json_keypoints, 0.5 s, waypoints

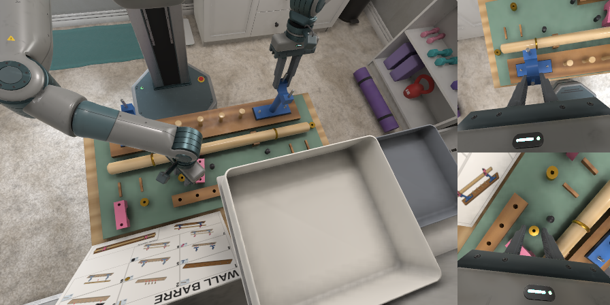R 682 -27 34, 9 -15 -98, -87 -50 0, 43. L 466 375 175, 26 0 -97, 1 -100 0, 32. Base. Camera 838 16 772, -27 18 -95, 25 96 11
{"right": {"points": [671.9, -8.7, 152.1, 709.5, -11.1, 33.9, 655.1, -42.6, 33.9]}, "left": {"points": [434.5, 375.0, 290.6, 466.0, 348.9, 174.9, 465.8, 400.8, 174.7]}, "base": [0.0, 0.0, 0.000]}

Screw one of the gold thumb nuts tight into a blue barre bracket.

{"right": {"points": [671.4, -8.8, 158.2, 690.5, -21.9, 40.1, 673.2, -31.9, 40.1]}, "left": {"points": [433.4, 374.7, 296.7, 465.7, 343.6, 181.0, 465.3, 406.5, 181.1]}, "base": [0.0, 0.2, 0.001]}
